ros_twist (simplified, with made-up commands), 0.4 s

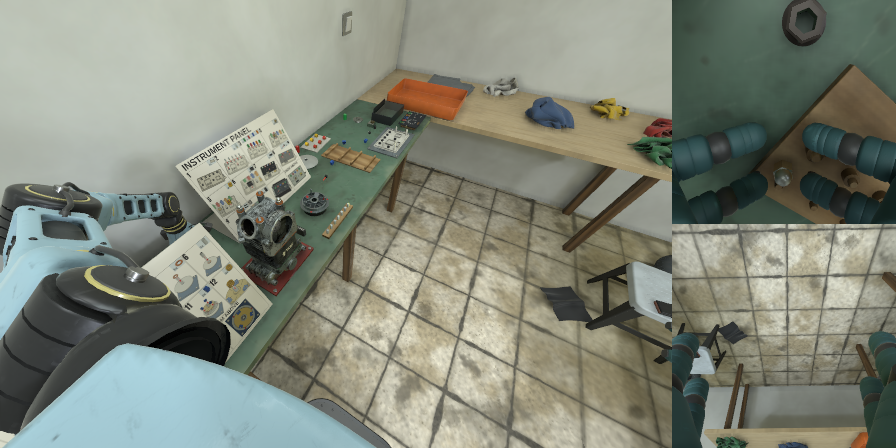R 419 -340 1138, 34 0 -94, 0 100 0, 112, tips 19 -66 131, 19 66 131, -19 66 131, -19 -66 131. L 276 673 791, 1 0 -100, -73 -68 -1, 19, tips 19 18 109, 19 -18 109, -19 -18 109, -19 18 109. Base. Head 31 49. Camera 119 42 1465, 56 34 -75, 52 -85 0

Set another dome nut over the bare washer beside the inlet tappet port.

right_twist: {linear: {x: -0.001, y: -0.002, z: 0.000}, angular: {x: 0.00, y: 0.00, z: 0.00}}
right_gripper: {position: 0.112}
right_thumb: {thumb_x: 0.000, thumb_y: 0.000, thumb_z: 0.000}
right_index: {index_x: 0.000, index_y: 0.000, index_z: 0.000}
right_middle: {middle_x: 0.000, middle_y: 0.000, middle_z: 0.000}
right_ring: {ring_x: 0.000, ring_y: 0.000, ring_z: 0.000}
left_twist: {linear: {x: 0.000, y: -0.001, z: -0.016}, angular: {x: -0.01, y: 0.00, z: 0.00}}
left_gripper: {position: 0.019}
left_thumb: {thumb_x: 0.000, thumb_y: 0.000, thumb_z: 0.000}
left_index: {index_x: 0.000, index_y: 0.000, index_z: 0.000}
left_middle: {middle_x: 0.000, middle_y: 0.000, middle_z: 0.000}
left_ring: {ring_x: 0.000, ring_y: 0.000, ring_z: 0.000}
cmd_vel: {linear: {x: 0.000, y: 0.000}, angular: {z: 0.000}}
head: {pan: 0.00, tilt: 0.00}
